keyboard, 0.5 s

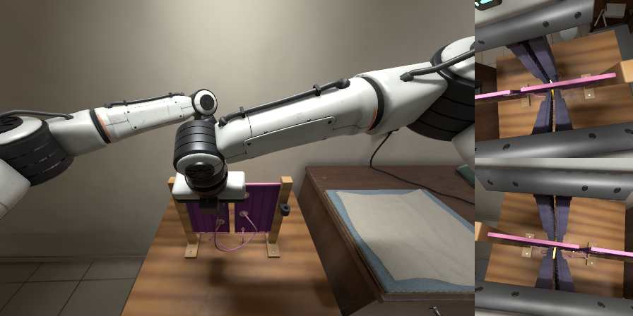R -51 356 263, -1 94 33, 100 0 1, 6. L -52 357 304, 14 93 -34, -99 14 0, 5. Base. Head 0 35. Camera 1375, 0 58 82, 100 0 0

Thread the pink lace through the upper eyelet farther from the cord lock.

R> z27 L> x5
